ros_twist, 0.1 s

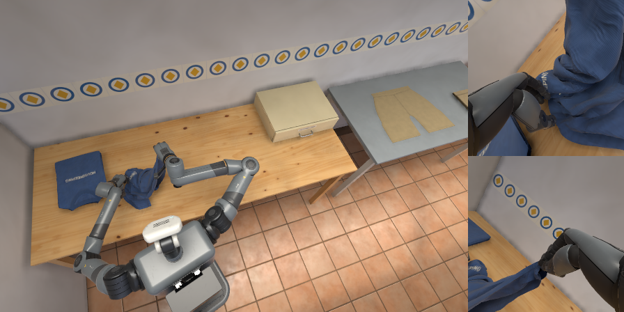R 533 -153 1220, 42 0 -91, 91 -2 42, 0, tips 14 43 123, 23 45 123, 6 53 124, -13 47 121. L 640 85 878, 1 0 -100, -76 65 -1, 36, tips 17 -21 123, 26 -73 125, 6 -73 124, -15 -74 121. Base. Camera -167 -30 2379, 37 -33 -87, -55 -83 8

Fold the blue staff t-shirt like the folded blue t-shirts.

right_twist: {linear: {x: 0.000, y: 0.000, z: 0.000}, angular: {x: 0.00, y: 0.00, z: 0.00}}
right_gripper: {position: 0.000}
right_thumb: {thumb_x: 0.000, thumb_y: 0.000, thumb_z: 0.000}
right_index: {index_x: 0.000, index_y: 0.000, index_z: 0.000}
right_middle: {middle_x: 0.000, middle_y: 0.000, middle_z: 0.000}
right_ring: {ring_x: 0.000, ring_y: 0.000, ring_z: 0.000}
left_twist: {linear: {x: 0.006, y: 0.012, z: -0.071}, angular: {x: 0.00, y: 0.00, z: 0.00}}
left_gripper: {position: 0.036}
left_thumb: {thumb_x: 0.000, thumb_y: 0.000, thumb_z: 0.000}
left_index: {index_x: 0.000, index_y: 0.000, index_z: 0.000}
left_middle: {middle_x: 0.000, middle_y: 0.000, middle_z: 0.000}
left_ring: {ring_x: 0.000, ring_y: 0.000, ring_z: 0.000}
cmd_vel: {linear: {x: 0.000, y: 0.000}, angular: {z: 0.00}}
